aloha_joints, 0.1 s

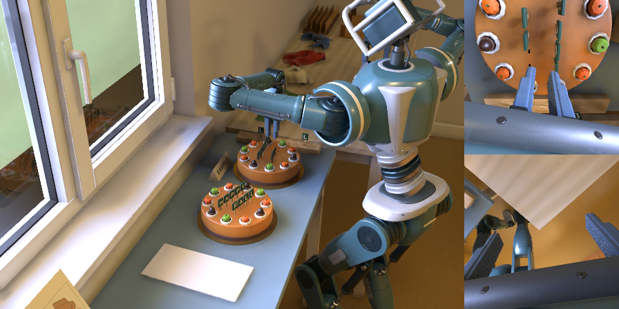R joints 120 75 -93 121 -70 107 -131, 338 -319 304, 0 0 -100, 0 -100 0, 110. L joints 99 40 -105 116 -88 78 4, 396 135 133, 0 -1 -100, 94 33 0, 18. Torso joints 372. Base. Camera -860 1300 1070, 67 -53 -51, -62 -78 -1
[1.721, 0.701, -1.833, 2.020, -1.537, 1.367, 0.064, 0.16, 2.088, 1.302, -1.628, 2.113, -1.215, 1.872, -2.280, 1.00, 0.372, 0.000, 0.000, 0.000]

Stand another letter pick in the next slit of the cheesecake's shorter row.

[1.708, 0.627, -1.809, 1.900, -1.521, 1.379, -0.231, 0.16, 2.087, 1.302, -1.628, 2.113, -1.216, 1.872, -2.281, 1.00, 0.372, 0.000, 0.000, 0.000]
